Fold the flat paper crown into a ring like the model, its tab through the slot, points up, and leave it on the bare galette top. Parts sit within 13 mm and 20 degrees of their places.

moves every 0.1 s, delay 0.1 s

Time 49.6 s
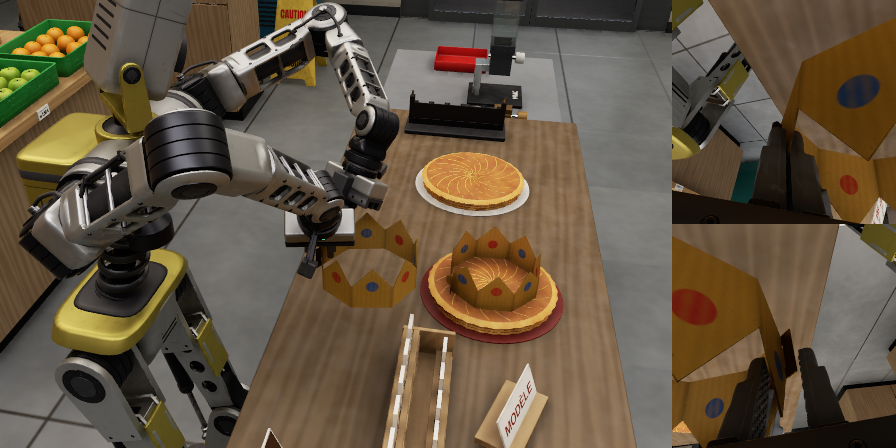C534 R493676489498586552400500497024e460586413 L498677497463586464570500429001e497610583

R501477486
R500472479 L502500502500499500500
R498472472 L505500507500497500500
R496478465 L511500515500493500500
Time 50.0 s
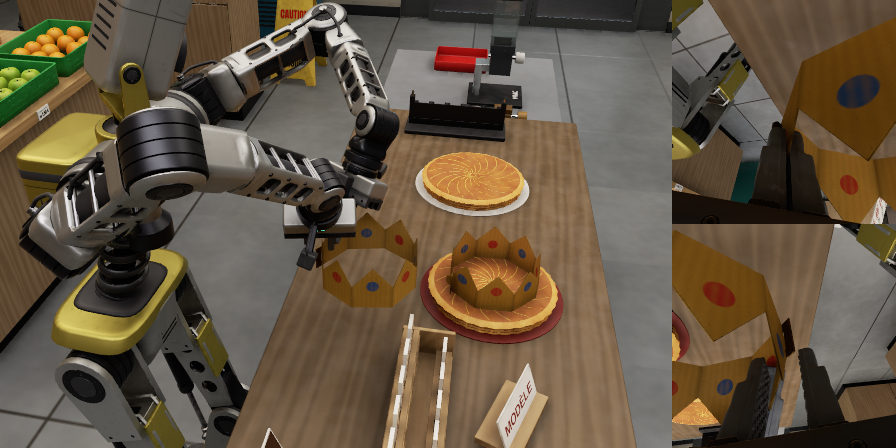C534 R493666482499585552400500497024e451583405 L499677498464586463571500430001e496610585

R494485458e472510462 L517500524500489500500
R492490452e472523454 L524500532500485500500
R491493449e471530453 L528500538500483500500e478514533
R491495449e470535457 L529500540500483499500e477516531
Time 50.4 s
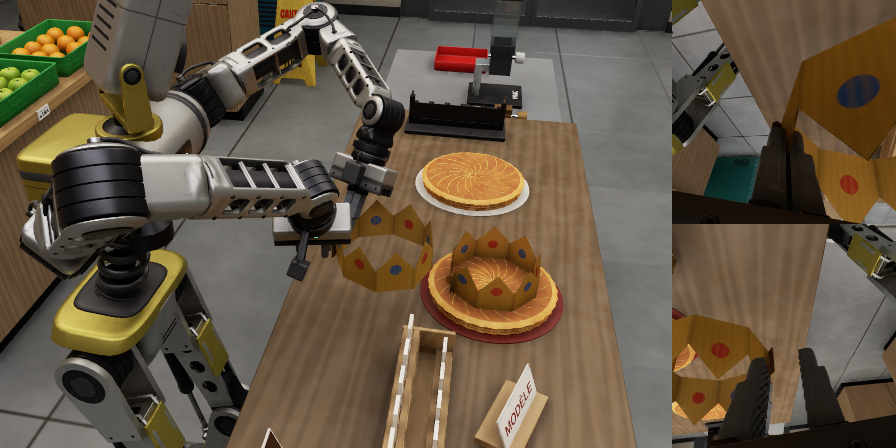C534 R491660465499585552400500497024e442587391 L506677508470585458581500442001e491613593

R492495449e469539462 L530501541500482500500
R492495448e469538469 L530500541500482500500
R492495447499500500500e469531477 L530500541501482500500
R491494448 L530500541501482500500
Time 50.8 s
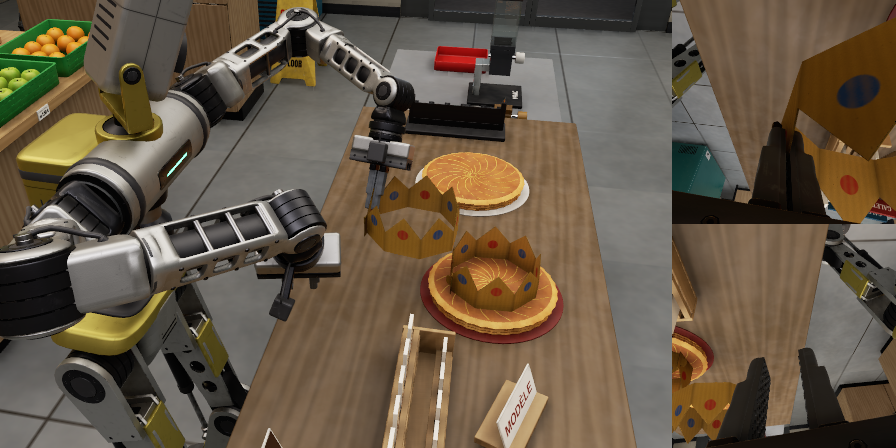C534 R487657443499585552400500497024e428603375 L519677526482585451594500466001e480619606

R491494448e474523488 L530500542500482500500
R492495450 L530500542500482500500
R493495455 L530500542501482500500
R494496464 L530501542501482500500
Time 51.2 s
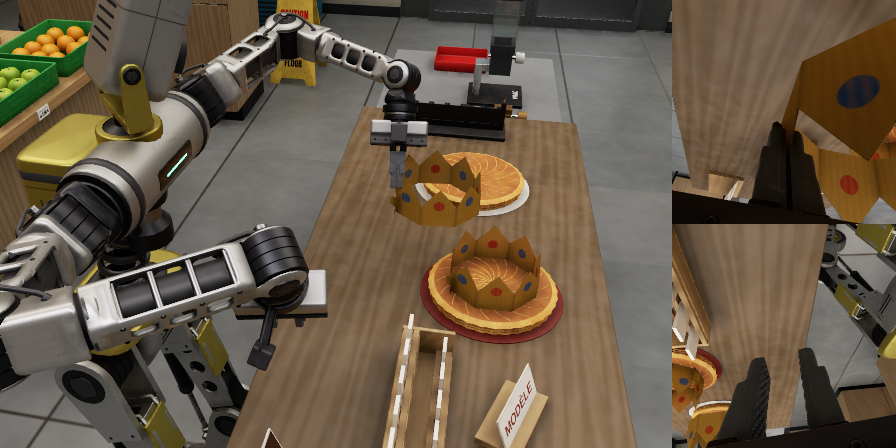C534 R483654418499585552400500497024e414615368 L534676547498585448600500497001e472624612

R496498476 L530501542500482500500
R499499487 L530500542500482499500
L530500542500482500500
R500500499 L530500542500482500500
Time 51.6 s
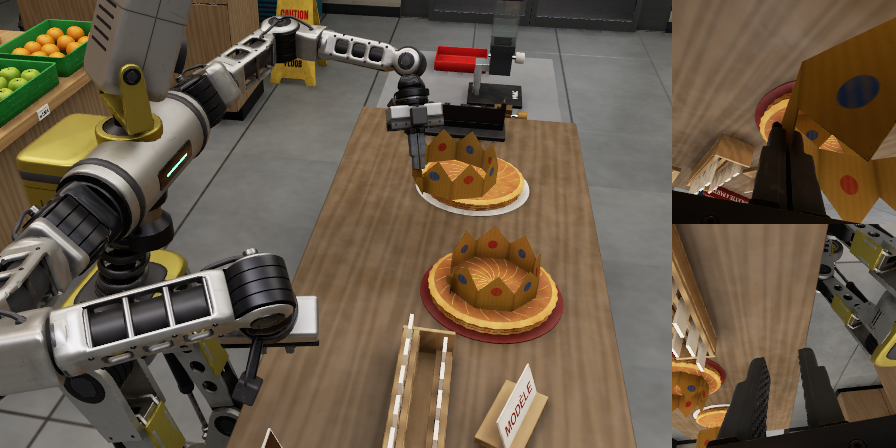C534 R481653409499586552400500497024e412617368 L545677563511585449598500521001e471625613

L531500542501482500500
L531500543501482500500
L530500543500482499500
L529502542500482499500
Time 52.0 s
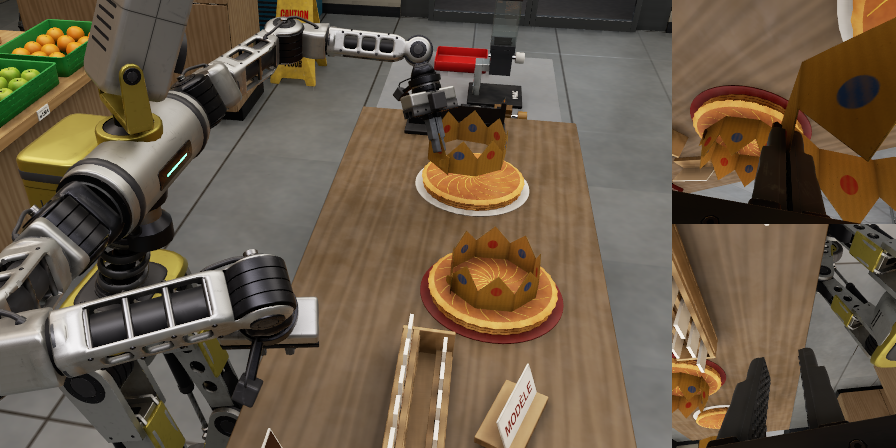C534 R481653408499586552400500497024e412617368 L559677582523586454588501547001e474625611

L527504539501483500500e517497488
L523510532501486500500
L517519523501490499500
L509528514500494500500
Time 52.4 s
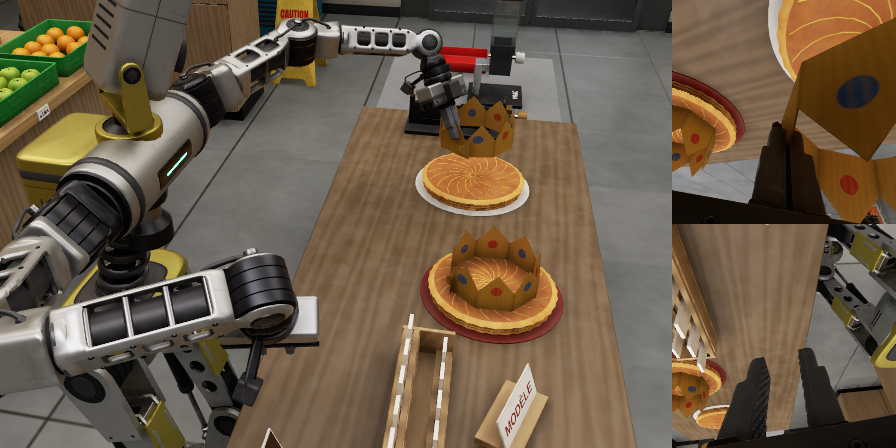C534 R481653408499586552400500497024e412616368 L570679599534586461574500567001e481625607

L504532506
L501528501
L500519500
L500510500
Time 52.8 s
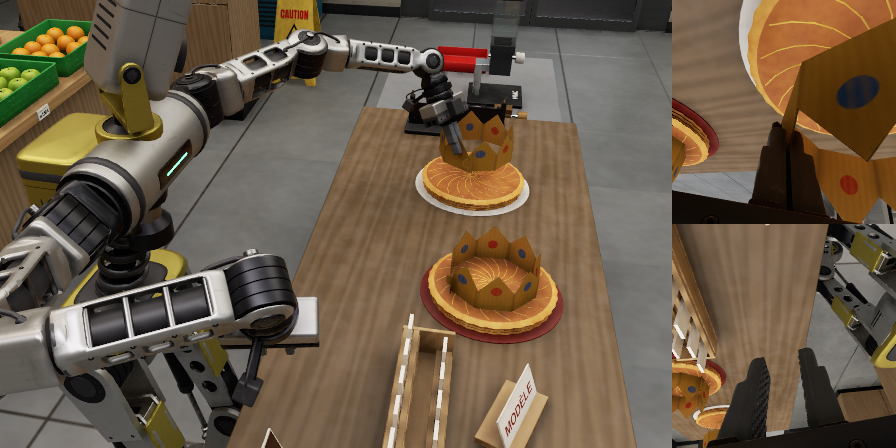C534 R481653408499586552400500497024e412617368 L573691603536586463571501571001e484631604

L500504500
hold
hold
L500504499
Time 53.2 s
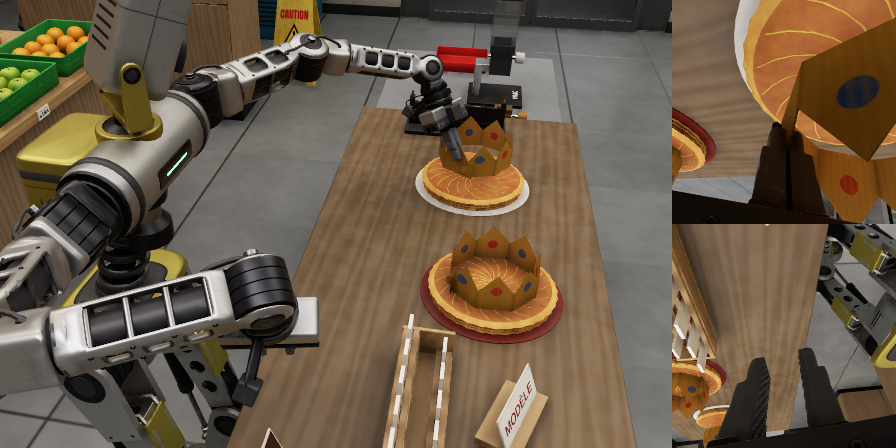C534 R481653408499586552400500497024e412617368 L573694603536586463571501571001e485632604

L500509497501500500500
L500514496
L499517496
L500514497
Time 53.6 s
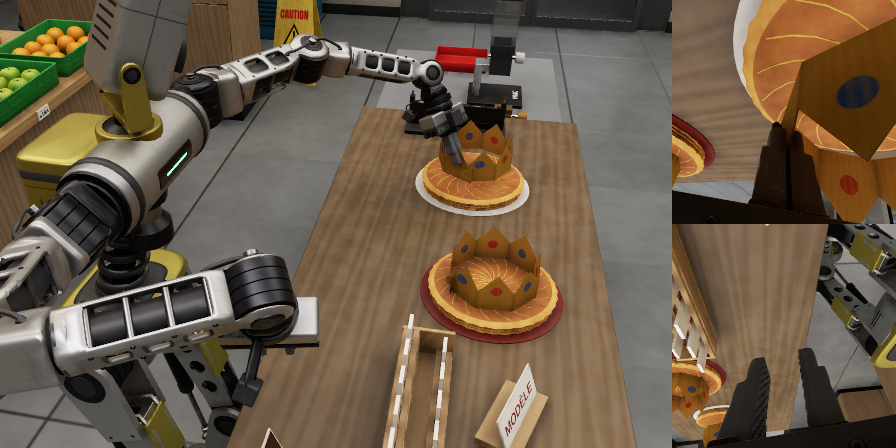C534 R481653408499586552400500497024e412617368 L572699602536586464571500571001e485634603

L500510499
L500507500
L500504500
hold
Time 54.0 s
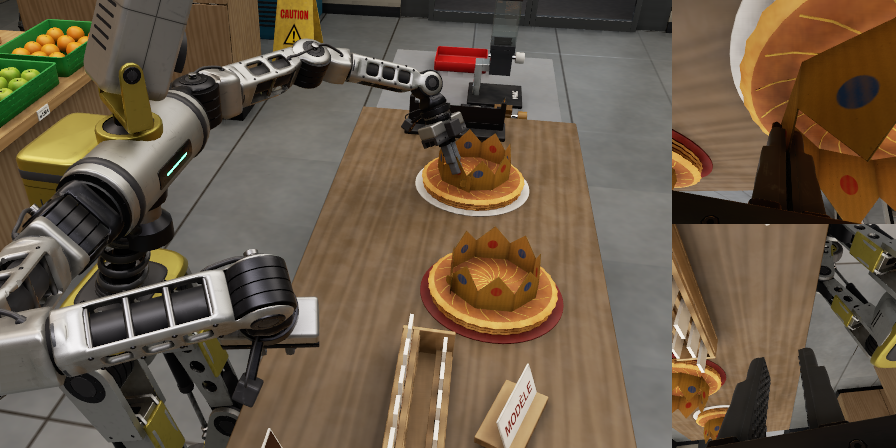C534 R481653408499586552400500497024e412617368 L572703601536586464571500571001e486635603

hold
hold
L500501501500500500525
L500500501
L498497502
